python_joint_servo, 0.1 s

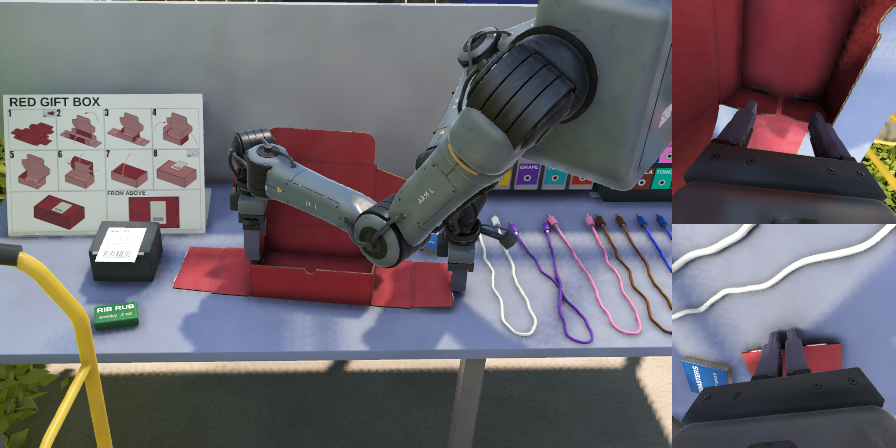R joints 59 9 -116 103 -76 -36 159, 229 -60 19, 2 -14 -99, -49 86 -13, 12. L joints 27 -4 -5 67 -24 -94 63, 576 154 83, 2 1 -100, -54 84 0, 73. Torso joints 561. Base. Camera -311 1116 997, 49 -68 -56, -80 -60 2
right.servo_j([1.038, 0.154, -2.027, 1.790, -1.330, -0.629, 2.783])
right.gripper.move(0.012)
left.servo_j([0.470, -0.063, -0.089, 1.171, -0.424, -1.632, 1.103])
left.gripper.move(0.073)
torso.move(0.561)
base.move(0.000, 0.000, 0.000)

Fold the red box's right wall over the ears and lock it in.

right.servo_j([1.071, 0.233, -1.991, 1.874, -1.274, -0.624, 2.724])
left.servo_j([0.462, -0.064, -0.090, 1.141, -0.421, -1.610, 1.103])
left.gripper.move(0.074)
torso.move(0.560)
base.move(0.000, 0.000, 0.001)
